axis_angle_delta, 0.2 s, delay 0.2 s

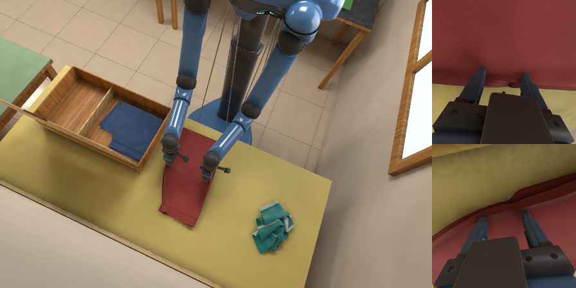R 588 -86 29, 0 -1 -100, -100 -5 0, 64. L 579 120 29, 0 0 -100, -100 -5 0, 65. Base. Camera 979 217 1403, -38 -9 -92, -43 90 9

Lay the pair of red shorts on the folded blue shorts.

right position: -0.1 0.0 -1.2; rotation: 0.30 -0.95 -0.04 0.2
left position: -0.1 0.0 -1.2; rotation: -0.75 -0.66 -0.01 0.3; gripper: 6.2
base: 0.0 0.0 0.0
